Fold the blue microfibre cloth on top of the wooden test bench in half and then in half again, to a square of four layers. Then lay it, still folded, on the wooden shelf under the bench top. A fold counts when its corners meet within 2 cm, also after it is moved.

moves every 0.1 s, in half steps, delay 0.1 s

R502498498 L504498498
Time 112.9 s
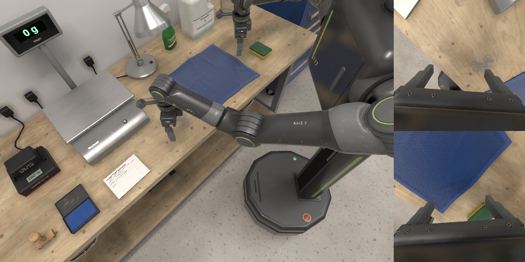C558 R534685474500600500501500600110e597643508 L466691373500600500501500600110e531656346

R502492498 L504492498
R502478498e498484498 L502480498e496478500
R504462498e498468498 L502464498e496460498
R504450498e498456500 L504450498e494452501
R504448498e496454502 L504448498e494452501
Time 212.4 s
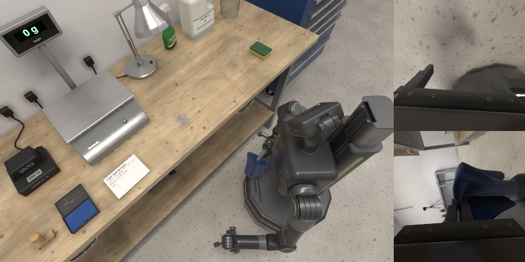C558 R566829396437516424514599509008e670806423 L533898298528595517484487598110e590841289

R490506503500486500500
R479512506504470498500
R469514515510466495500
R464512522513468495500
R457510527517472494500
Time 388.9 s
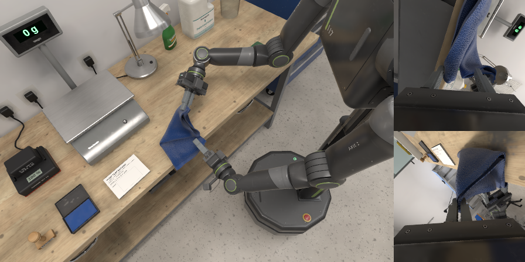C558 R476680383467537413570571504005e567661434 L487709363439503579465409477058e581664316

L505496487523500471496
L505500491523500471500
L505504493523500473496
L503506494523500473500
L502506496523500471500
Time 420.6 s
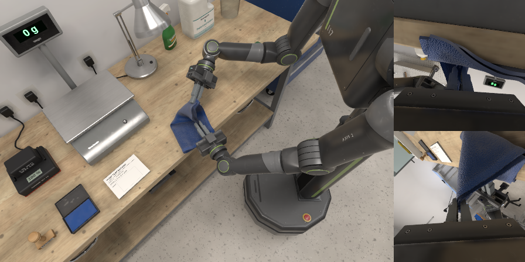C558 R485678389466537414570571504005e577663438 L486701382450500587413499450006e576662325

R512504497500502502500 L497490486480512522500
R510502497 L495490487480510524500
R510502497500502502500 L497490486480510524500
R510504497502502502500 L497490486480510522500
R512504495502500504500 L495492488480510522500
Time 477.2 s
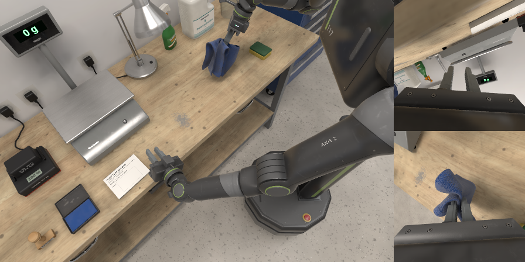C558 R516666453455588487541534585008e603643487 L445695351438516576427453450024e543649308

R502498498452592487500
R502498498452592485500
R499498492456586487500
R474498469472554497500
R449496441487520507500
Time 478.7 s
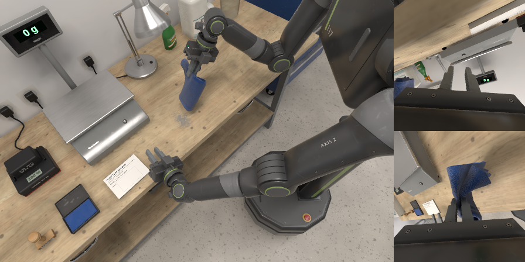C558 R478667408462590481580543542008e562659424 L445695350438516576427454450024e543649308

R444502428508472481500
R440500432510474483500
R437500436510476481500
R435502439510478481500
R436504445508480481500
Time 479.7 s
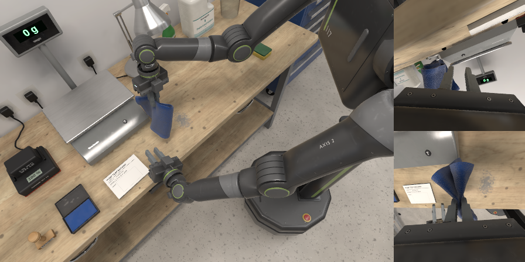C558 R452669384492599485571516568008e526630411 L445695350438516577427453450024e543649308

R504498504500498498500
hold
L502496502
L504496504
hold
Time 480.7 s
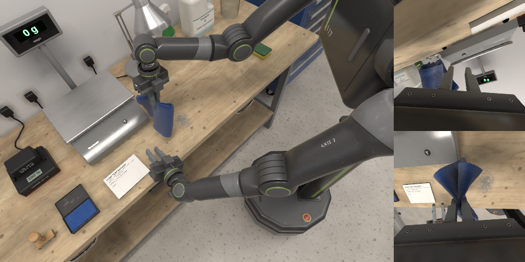C558 R452669384492599485571516569008e526629411 L445695351438516577427454450024e544650308

hold
hold
hold
hold
hold
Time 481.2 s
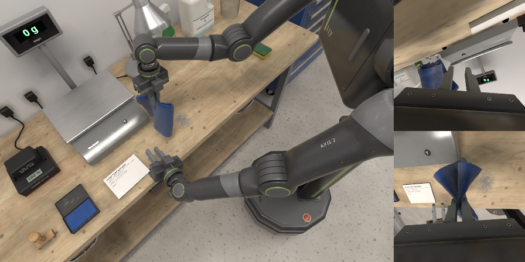C558 R451669384492599485571516569008e526629412 L445695351438516577427454450024e544650308

hold
hold
L504496502
hold
hold
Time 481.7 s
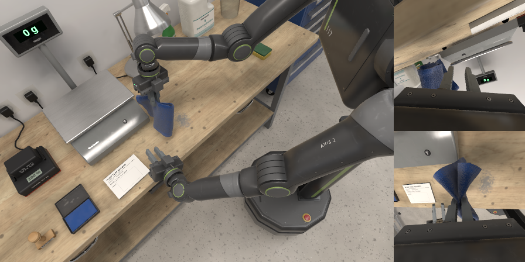C558 R451669384492599485571516569008e526629412 L445695351438516577427454450024e544649308

hold
hold
hold
hold
hold
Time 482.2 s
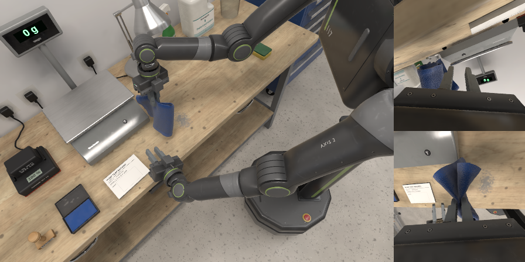C558 R451669384492599485571516569008e526629412 L445695351438516577427454450024e544649308

hold
hold
hold
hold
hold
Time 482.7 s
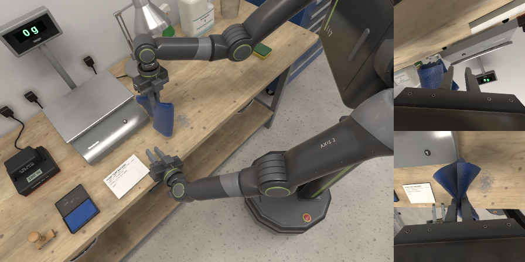C558 R451669384492599485571516569008e526629411 L445695351438516577427454450024e544649308

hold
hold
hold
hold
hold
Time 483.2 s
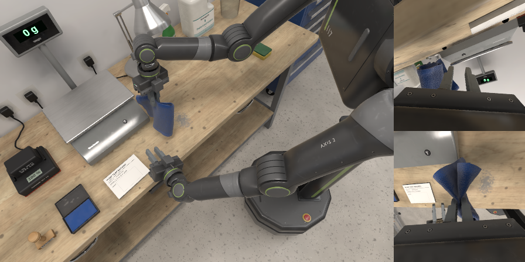C558 R451669384492599485571516569008e526629411 L445695351438516577427454450024e544649308

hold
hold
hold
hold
R513516511502498500500
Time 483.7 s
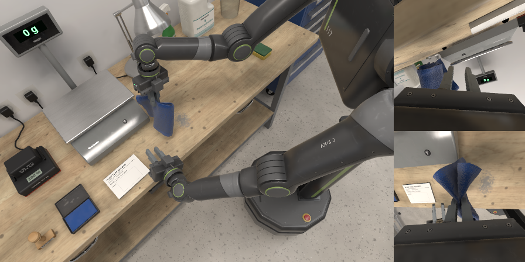C558 R451669384492599485571516569008e526629412 L445695351438516577427454450024e544649308

R522534520
R529540523
R531536525
R533532525500500500500
R535528526498500502500
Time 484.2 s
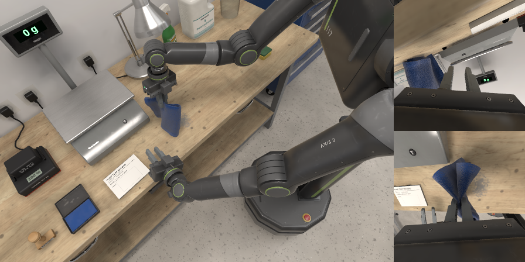C558 R459680390492599485571516569008e533638414 L445695351438516577427454450024e544649308

R535526528496500504500
R537526528494500505500
R539524530493500507500
R539520528493500509500
R526510517
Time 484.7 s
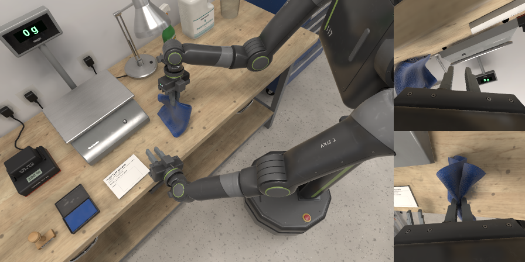C558 R468686397486597480570524567008e547650419 L445695351438516577427454450024e543649308

hold
R502498500500498500500
hold
hold
hold
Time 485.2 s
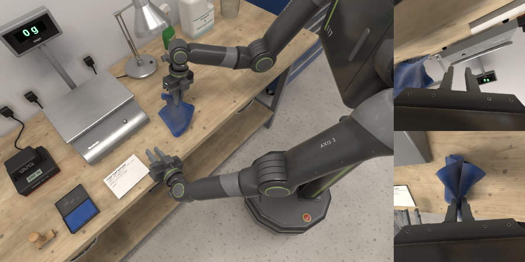C558 R469686398486597479570525567008e548651419 L445695351438516577427454450024e543649308

hold
hold
hold
R502500500498498502500
hold
R502498502
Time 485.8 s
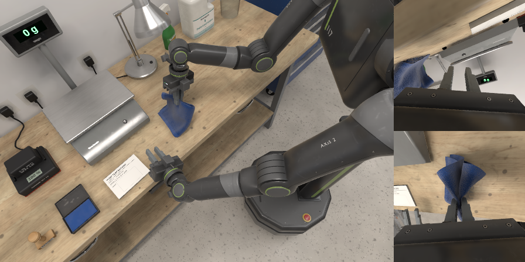C558 R469687398485597479569526567008e548651419 L445695351438516577427454450024e543649308

R502496502500500500500
hold
hold
hold
R515514512495500507500 L503498514498500500500
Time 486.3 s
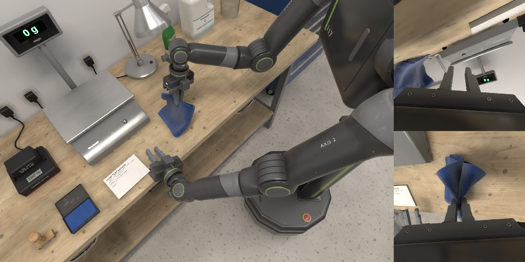C558 R469687398485596478570526567008e548651420 L445695351438517576427453450024e543649308

R529530523490500515500 L505498526496498498500
R537536530486500518500 L505498532496498496500
R537534530484500518500 L507500531
R535534526484500520500 L505500532498500498500
R533532525484500520500 L506502534498500496500
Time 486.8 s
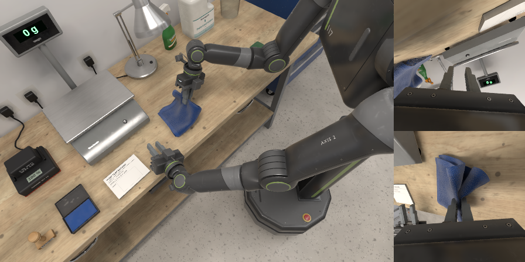C558 R478696405471590468565543562008e566660427 L445696359438520576426454451024e545650312

R533528525482500522500 L503500532498500496500
R533528527480500522500 L506500534498500496500
R533526527478500522500 L508500535498500496500
R533524527479500524500 L510502535
R533524525477500527500 L510502537498500496500
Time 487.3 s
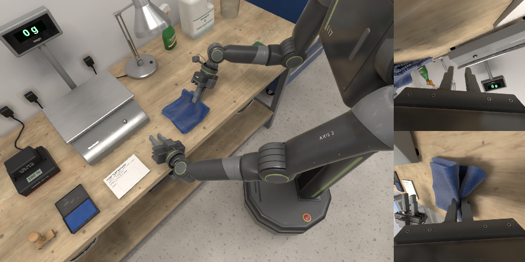C558 R487704413452573451552568551008e585664438 L446697369438524575424455452024e545651318

R531520523477500525500 L508502533
R520510516486500516500 L506500519500502498500
L505500506
R502500496
hold
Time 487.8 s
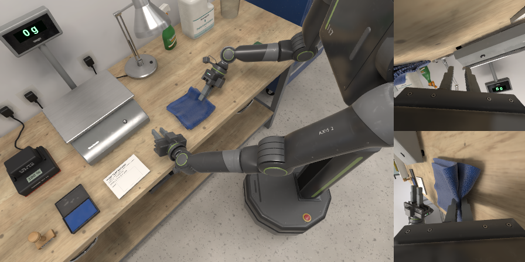C558 R490707416446564446545577545008e593664443 L447698373439525575423456453024e545650321

hold
hold
R504496500498502502500 L506496497
R504498500 L506494495
R502498500
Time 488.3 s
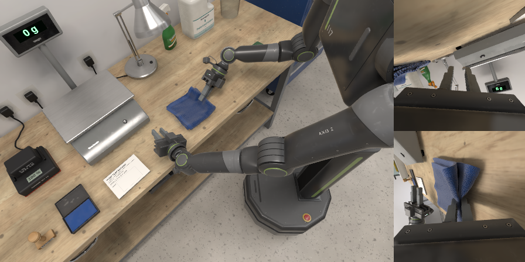C558 R490707416445563446545577544008e594664443 L447697373439525575423456453024e546650321

hold
hold
hold
L502490504510492499500
L501484510520482498500
L502480514524480497500
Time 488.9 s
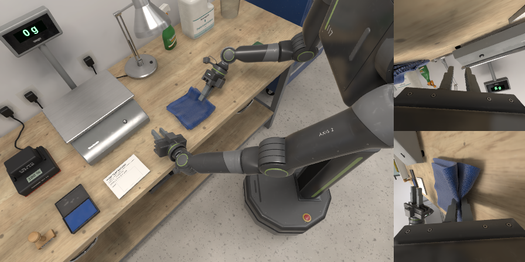C558 R490707416445564446545577544008e594664443 L447696374435520573426461445024e548652322

L500478514524480497500
L499480512524480495500
L501480512524482497500
L501480510524482497500
L501482512524480497500
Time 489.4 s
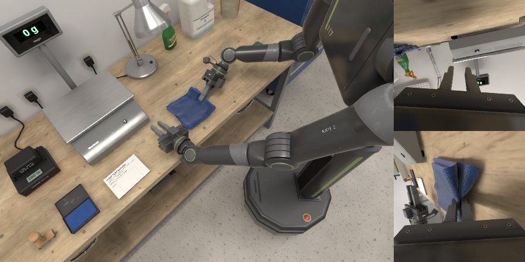C558 R490707416445564446545577544008e594664443 L446692378423507563437478425024e552653328

L499480512524480497500
L499480512527482493500
L501486506548488477500
L504494500570496458500
L504496496581500451500
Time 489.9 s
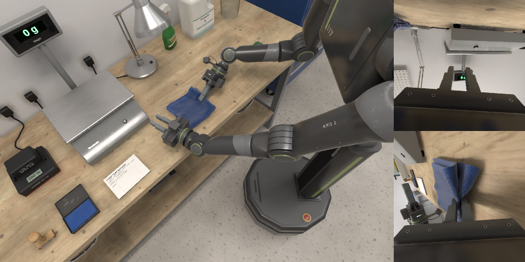C558 R490707416445563446545577544008e594664443 L446688381415500553447513416024e554653333

L504496496583500449500
L502496498581500449500
L504498498581500449500
L504498498583500449500
L504498498583500449500
